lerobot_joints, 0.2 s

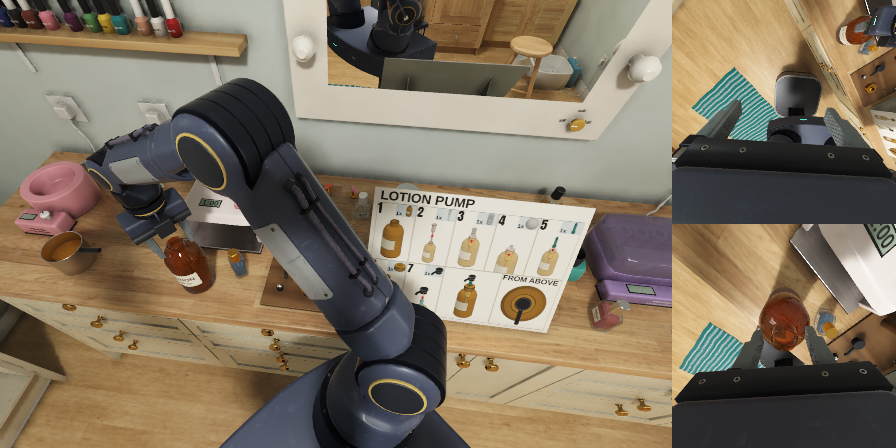R joints -29 51 -18 76 -6 61 20, 546 -61 164, 0 0 -100, 0 -100 0, 55. L joints -20 12 5 74 -20 103 23, 410 176 457, 0 0 -100, 0 -100 0, 110. Torso joints 583. Base. Head -42 53. Camera 28 -49 749, 45 -41 -80, -67 -74 0
{"right_j1.pos": -29.2, "right_j2.pos": 50.6, "right_j3.pos": -18.1, "right_j4.pos": 75.8, "right_j5.pos": -5.9, "right_j6.pos": 61.2, "right_j7.pos": 19.8, "right_grip.pos": 50, "left_j1.pos": -20.1, "left_j2.pos": 12.0, "left_j3.pos": 5.5, "left_j4.pos": 73.7, "left_j5.pos": -19.7, "left_j6.pos": 102.6, "left_j7.pos": 22.6, "left_grip.pos": 100, "t1.pos": 583.0, "forward.pos": 0.0, "left.pos": 0.0, "turn_left.pos": 0.0, "pan.pos": -42.3, "tilt.pos": 52.7}

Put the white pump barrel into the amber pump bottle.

{"right_j1.pos": -29.7, "right_j2.pos": 48.5, "right_j3.pos": -18.3, "right_j4.pos": 75.5, "right_j5.pos": -6.1, "right_j6.pos": 63.6, "right_j7.pos": 19.6, "right_grip.pos": 50, "left_j1.pos": -19.4, "left_j2.pos": 9.9, "left_j3.pos": 6.0, "left_j4.pos": 77.7, "left_j5.pos": -18.7, "left_j6.pos": 96.2, "left_j7.pos": 19.7, "left_grip.pos": 100, "t1.pos": 583.1, "forward.pos": -0.2, "left.pos": 0.0, "turn_left.pos": 0.0, "pan.pos": -42.2, "tilt.pos": 52.7}
